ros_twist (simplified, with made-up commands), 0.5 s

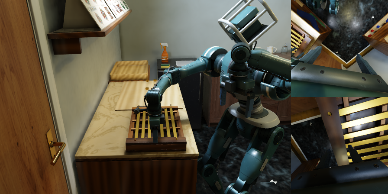R 587 -16 73, 0 0 -100, -50 -87 0, 54. L 411 281 300, -1 0 -100, 0 100 0, 110. Base. Camera 1077 848 708, -42 -82 -39, -88 48 -4

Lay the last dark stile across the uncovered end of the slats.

right_twist: {linear: {x: -0.079, y: -0.139, z: 0.091}, angular: {x: 0.00, y: -0.01, z: -0.40}}
right_gripper: {position: 0.070}
left_twist: {linear: {x: 0.000, y: 0.000, z: 0.000}, angular: {x: 0.00, y: 0.00, z: 0.00}}
left_gripper: {position: 0.110}
cmd_vel: {linear: {x: 0.000, y: 0.000}, angular: {z: 0.000}}
